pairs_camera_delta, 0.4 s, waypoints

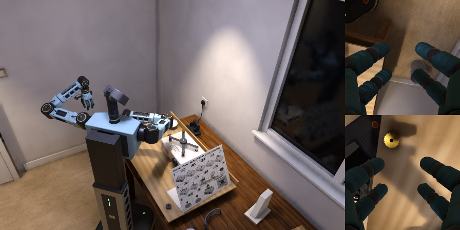R -342 177 2109, -1 80 60, 71 -42 57, 39, tips 18 -28 131, 19 28 131, -19 27 131, -19 -27 131. L -648 -64 2069, -3 80 60, -70 -44 56, 28, tips 19 22 131, 19 -22 131, -19 -21 131, -19 21 131. Base. Camera 1607, 3 -80 -60

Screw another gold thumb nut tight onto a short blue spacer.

R: position x=-17 y=+79 z=+49 rotation rx=+0.3 ry=-5.8 rz=-3.2 grip=+1 thumb thumb_x=+0 thumb_y=+0 thumb_z=+1 index index_x=+0 index_y=+1 index_z=+0 middle middle_x=+0 middle_y=-1 middle_z=+0 ring ring_x=+0 ring_y=+0 ring_z=+0 | L: position x=+1 y=+0 z=+0 grip=+1 thumb thumb_x=+0 thumb_y=+0 thumb_z=+0 index index_x=+0 index_y=-1 index_z=+0 middle middle_x=+0 middle_y=+0 middle_z=+0 ring ring_x=+0 ring_y=+0 ring_z=+0 | base forward=+0 left=+0 turn_left=+0.0
